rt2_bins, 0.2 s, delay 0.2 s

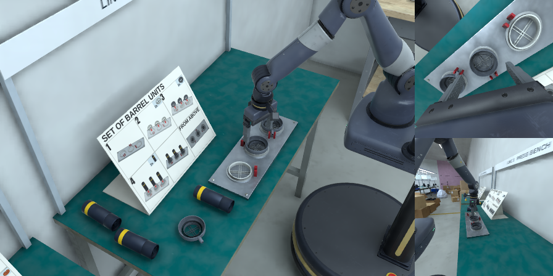R 423 300 96, 1 0 -100, 31 95 1, 99. Base. Camera 1 1272 1069, 39 -61 -69, -84 -54 -1

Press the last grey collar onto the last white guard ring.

0 128 127 128 128 128 128 25 129 137 128
